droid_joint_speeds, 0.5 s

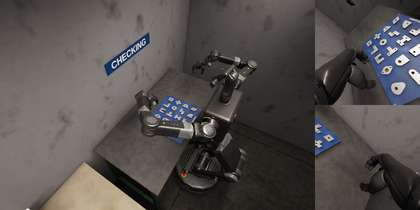R joints 95 106 -77 127 91 -67 13, 327 -420 1065, 0 0 -100, 98 17 0, 49, tips 15 15 124, 24 79 125, 6 78 126, -10 41 66, -21 39 60. L joints 109 35 -114 86 138 -56 -61, 483 89 1008, -1 0 -100, 7 100 0, 61, tips 15 -9 125, 24 -84 126, 6 -85 126, -10 -40 66, -21 -39 59. Torso joints 309. Base. Camera -47 797 2050, 37 -54 -76, -84 -54 -3

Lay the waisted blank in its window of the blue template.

[0.00, 0.00, 0.00, 0.00, 0.00, 0.00, 0.00, 0.49, 0.000, 0.000, 0.000, 0.000, 0.000, 0.000, 0.000, 0.000, 0.000, 0.000, 0.000, 0.000, 0.000, 0.000, 0.000, 0.02, 0.01, -0.01, 0.00, -0.03, 0.03, 0.07, 0.36, 0.000, 0.000, 0.000, 0.000, 0.000, 0.000, 0.000, 0.000, 0.000, 0.000, 0.000, 0.000, 0.000, 0.000, 0.000, 0.000, 0.000, 0.000, 0.000]
